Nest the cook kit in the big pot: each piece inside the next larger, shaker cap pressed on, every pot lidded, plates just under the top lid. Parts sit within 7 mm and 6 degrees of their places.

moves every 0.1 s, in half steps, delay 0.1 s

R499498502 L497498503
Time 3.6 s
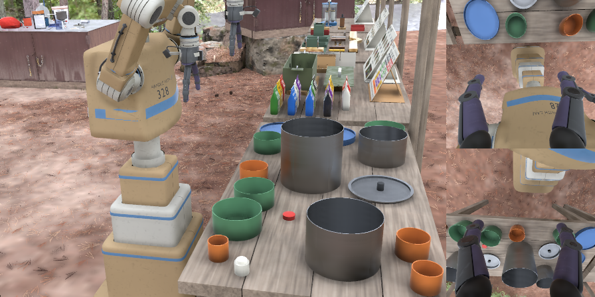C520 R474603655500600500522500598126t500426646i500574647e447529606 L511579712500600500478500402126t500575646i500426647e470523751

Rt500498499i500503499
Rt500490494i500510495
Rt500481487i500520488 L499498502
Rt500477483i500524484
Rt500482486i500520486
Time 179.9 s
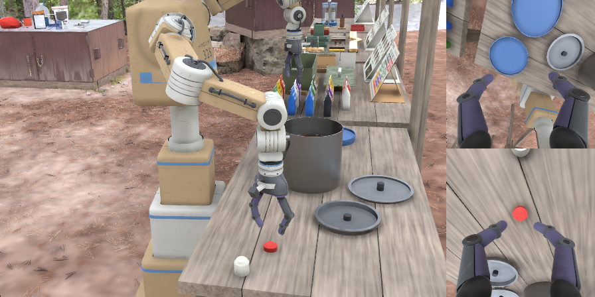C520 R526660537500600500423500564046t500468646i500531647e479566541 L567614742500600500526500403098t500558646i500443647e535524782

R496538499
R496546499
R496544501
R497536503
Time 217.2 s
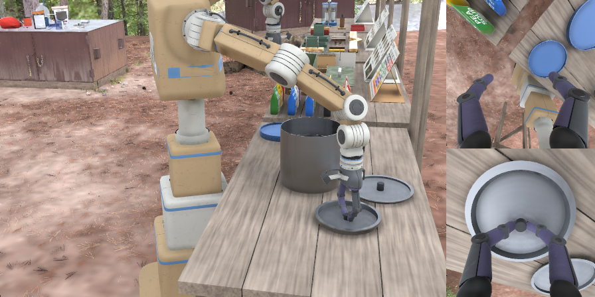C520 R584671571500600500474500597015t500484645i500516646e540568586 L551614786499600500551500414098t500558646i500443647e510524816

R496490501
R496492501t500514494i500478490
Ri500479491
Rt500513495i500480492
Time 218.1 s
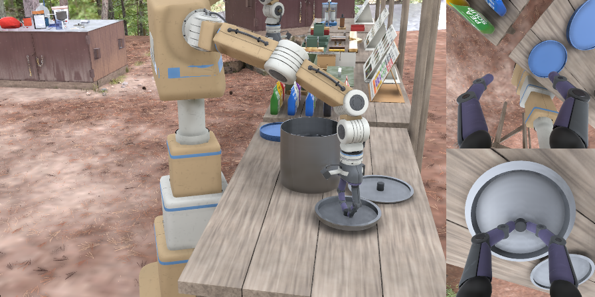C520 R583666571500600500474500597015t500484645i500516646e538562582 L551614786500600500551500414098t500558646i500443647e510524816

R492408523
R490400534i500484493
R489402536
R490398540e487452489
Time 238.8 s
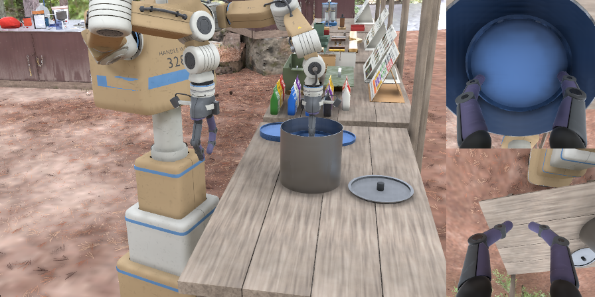C520 R487615552500600500542500591026t500478646i500521646e440526535 L568640637500600500484500401126t500574645i500427645e552546685

L499492504t500477505i500534506
L499482504t500479504i500532505
L497470505t500494501i500512503
L499454504t500513497i500484498
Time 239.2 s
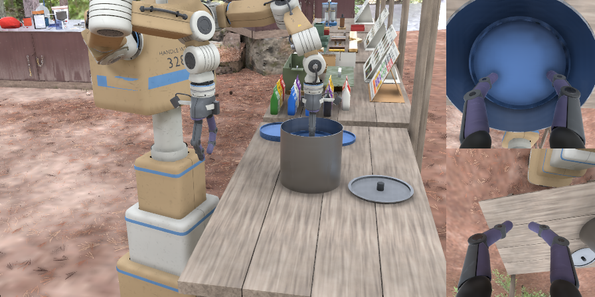C520 R487615552500600500542500591026t500478646i500521646e440526535 L568637638500600500484500401083t500554650i500454651e552545685

L499440504t500519496i500473496
L501434512500498500500
L506434531500492500500
L517442554500484500500
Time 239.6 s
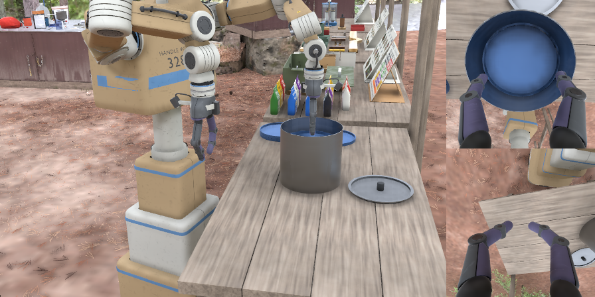C520 R487615552500600500542500591026t500478646i500521646e440526535 L569625639500600499485499401125t500572646i500430648e552538687

L528464580500480500500
L534484596501478502500
L539494606501478502500
L539498607500476500500
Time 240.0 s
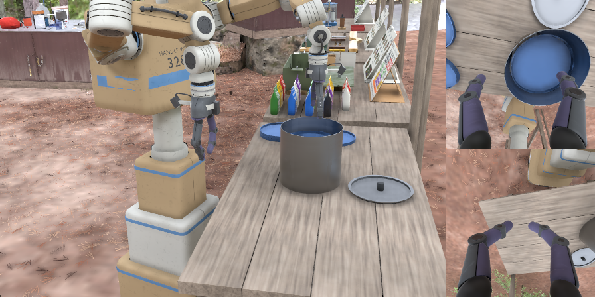C520 R487614552500600500542500591026t500478646i500521646e440526535 L575619656500600499500499400126t500573646i500428647e557532703

L537498608502476499500
L537502606502478499500
L537510606501476502500
L536522604501476502500e499512566
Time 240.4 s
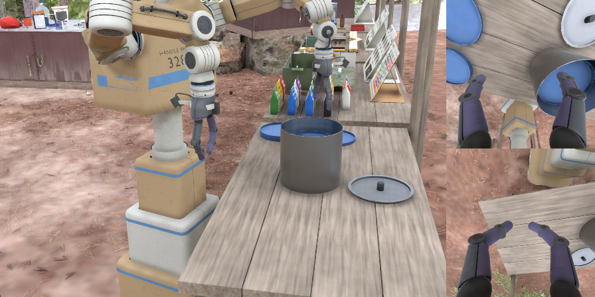C520 R487614552500600500542500591026t500478646i500521646e440526534 L585620681500600499520499402126t500573646i500428647e560534727

L537538598502476499500
L535550590501478498500
L532558587502478499500
L530562589500476500500
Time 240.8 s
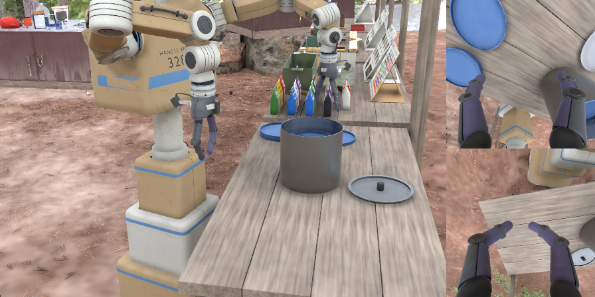C520 R487614552500600500542500591026t500478646i500521646e440526534 L593631701499600500536500407126t500573646i500428647e559539738

L530560587499476498500
L529558585501476498500
L532560587501476498500
L531560585499478498500
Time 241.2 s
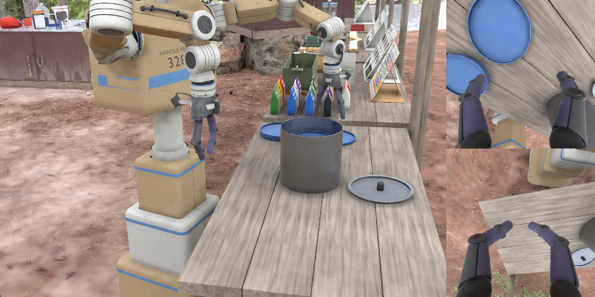C520 R487614553500600500542500591026t500478646i500521646e440526534 L599643718499600500551500414126t500573646i500428647e559546744

L528556580499478498500e501552504
L525548570501480498500e501552496
L517536554501486498500e502540491
L509522533500492500500
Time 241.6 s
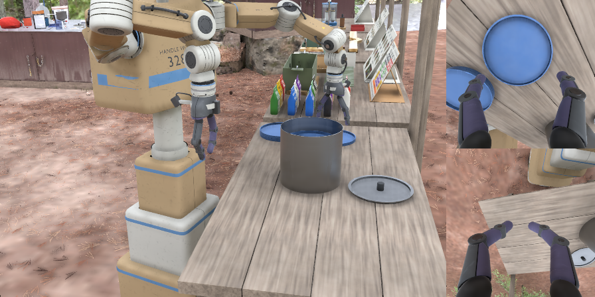C520 R487615553499600500542500591026t500478646i500521646e440525534 L605655734500600500563500422126t500573646i500428647e559556746

L504506514
hold
L496496499501500498500
L496496499
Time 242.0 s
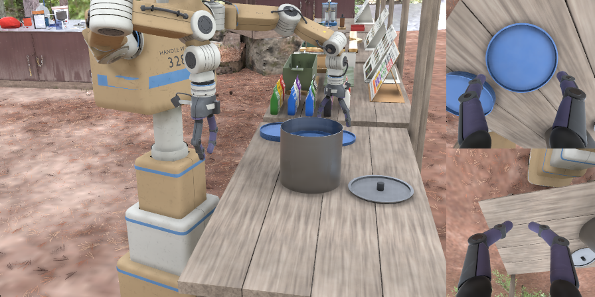C520 R487614553500600500542500591026t500478646i500521646e440525534 L606657737500600500565500424126t500573646i500428647e559559744

hold
L498508499
L497532497
L497550497
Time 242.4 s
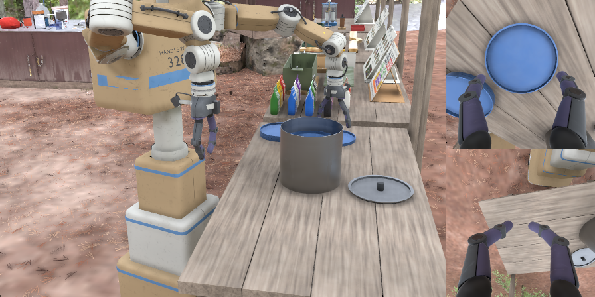C520 R487614553500600500542500591026t500478646i500521646e440525534 L606659737500600500565500424126t500573646i500428647e559560744

L499556498
L498550499
L496540499
L496528501t500504499i500495498
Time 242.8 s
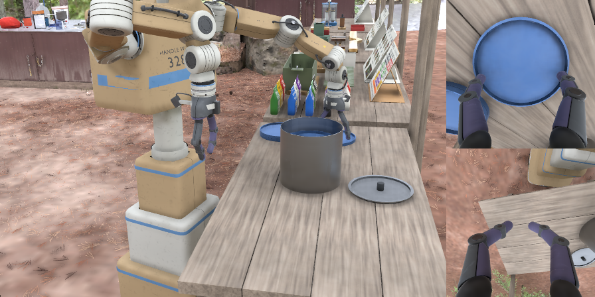C520 R487614553499600500542500591026t500478646i500521646e440525534 L607671737500600500565500424126t500573646i500428647e559569738

L498512501500500500500
L496504499502500501500t500508496i500492496
L496506499502500501500t500508496i500492496
L496506499t500510494i500489494
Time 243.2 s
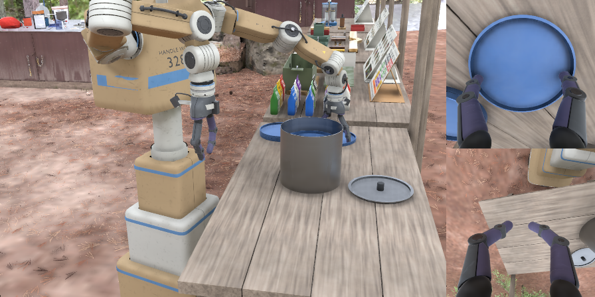C520 R487614552500600500542500591026t500478646i500521646e440525534 L607674737499600501565501424126t500578644i500423645e558574734

L496504501503500503500t500509494i500489494
Lt500509494i500489493
L494498500t500509494i500487492
L492490500i500485492
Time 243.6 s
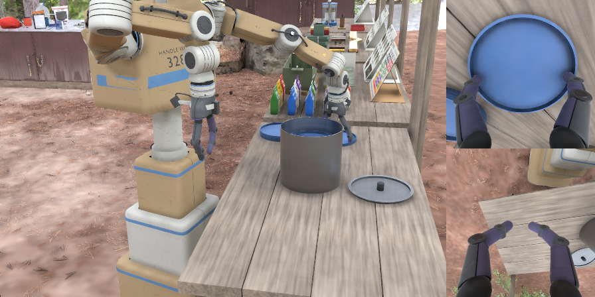C520 R487614552500600500542500591026t500478646i500521646e440526534 L607674737499600501565502424126t500581641i500423644e558576730

L492478500502498501500i500484491
L494472502t500507497i500483491
Lt500506497i500482490
Lt500506498i500481490
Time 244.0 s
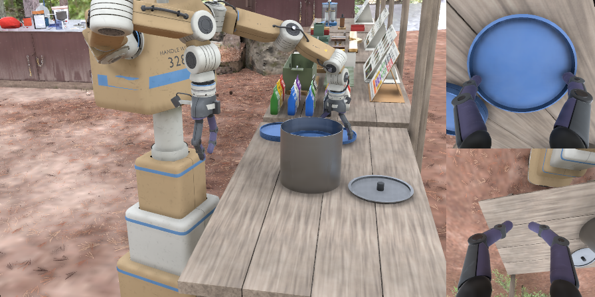C520 R487614553499600500542500591026t500478646i500521646e440525534 L607671737498600502566503425126t500580641i500422643e559572733

Lt500506497i500481489
Lt500507498i500481489
Lt500508497i500482489
L494494500i500482489
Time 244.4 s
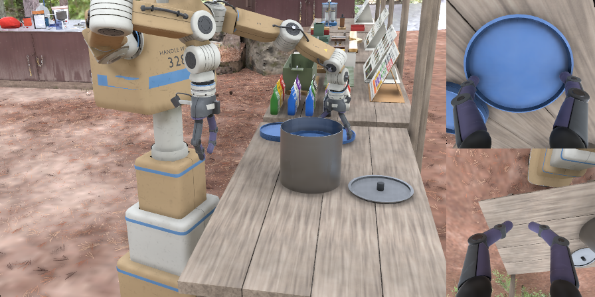C520 R487614553499600500542500591026t500478646i500521646e440525534 L607671737498600502566503425126t500576643i500418641e559572733

L491492498i500483489
hold
hold
Lt500511495
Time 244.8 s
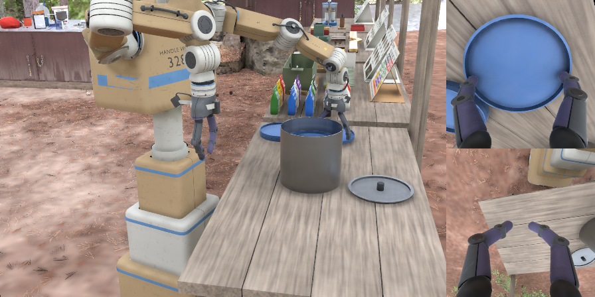C520 R487614553499600500542500591026t500478646i500521646e440525534 L607671737498600502566503425126t500575644i500416641e559571734

Li500483489
L496494499t500512494
L496474499
L494448500
L489422490500498500500t500513494
L485404475500494500500
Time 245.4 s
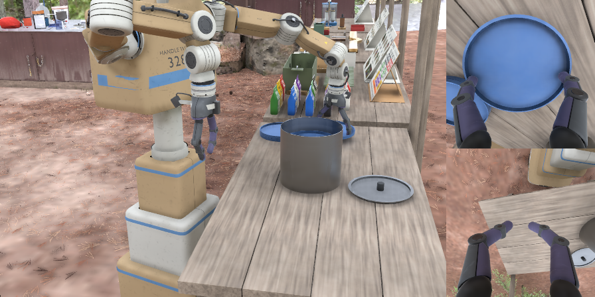C520 R487614553499600500542500591026t500478646i500521646e440525534 L606664736498600502566503425126t500574644i500416641e559567737

L479406452500490500500i500483488
L473414431500488500500t500514493
L467426418500488500500
L466430412498488501500
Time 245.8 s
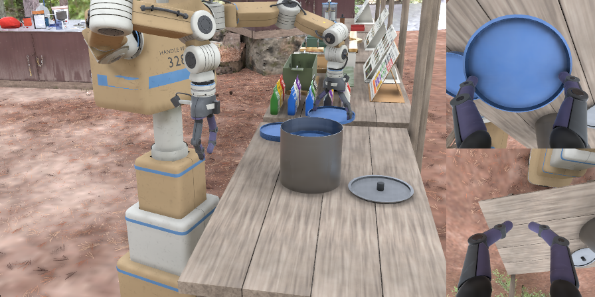C520 R487614553499600500542500591026t500478646i500521646e440525534 L602644722499600502572502430126t500576643i500417641e559552745

L466434414498488501500e507458471
L466434412498488501500e507450459
L466434414500490500500i500481488e507450448
L467436416501490502500e504452445
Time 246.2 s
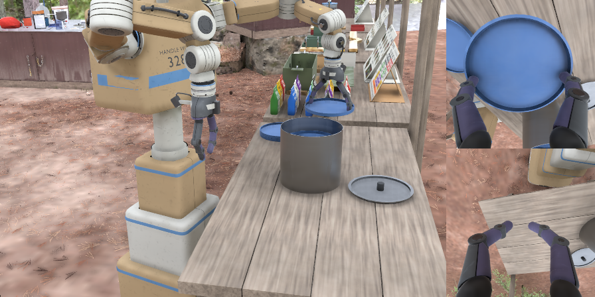C520 R487615553499600500542500591026t500478646i500521646e440525534 L596632706500600501577501436126t500576643i500417641e560544741

L466438412498488501500t500513494e502450437
L465446408498488501500i500481487e500458432
L463460402498488501500e498464424
L463476400498488501500e497478418
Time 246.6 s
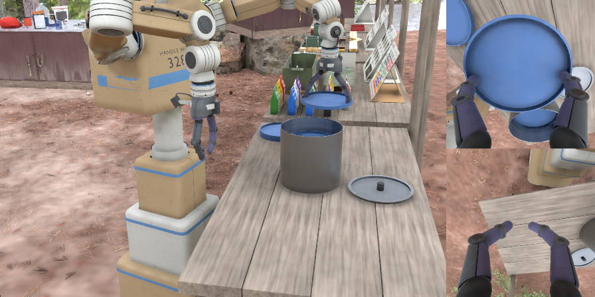C520 R487614553499600500542500591026t500478646i500521646e440525535 L588619684500600501583501444126t500576643i500417641e560532726

L464488404500490500500i500480487e496494416
L464492406500490500500e493500419
L470494425498492501500
L477496446498494501500t500514494
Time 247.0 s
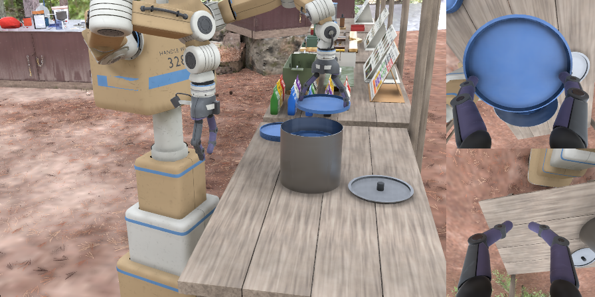C520 R487614552500600500542500591026t500478646i500521646e440526535 L582618666500600501586501449126t500575643i500417641e559531713

L486496471i500480486
hold
L499498502
Lt500515493
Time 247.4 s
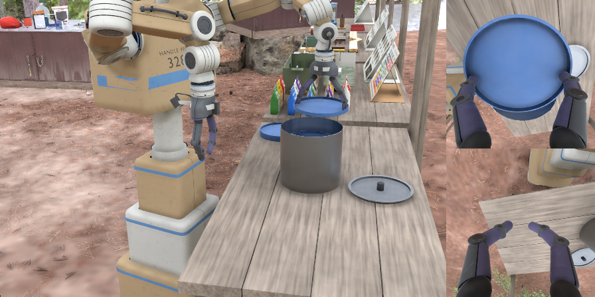C520 R487615552500600500542500591026t500478646i500521646e440526535 L580618660500600501587501451126t500575644i500417641e558531706

Li500479486
hold
L499498504t500515492
L502498506t500516491
Li500479485
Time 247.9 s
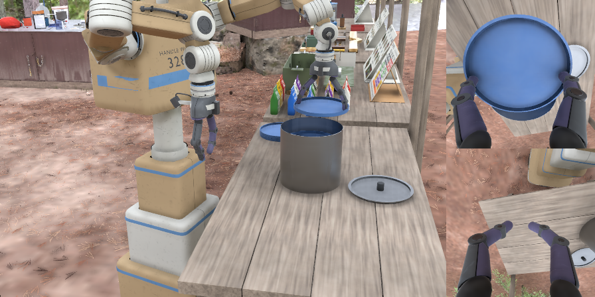C520 R487614552500600500542500591026t500478646i500521646e440526534 L581618660500600500587501451126t500575644i500417641e558531707

Lt500517491
L499498502
Li500478485
hold
Li500477484
L489498489
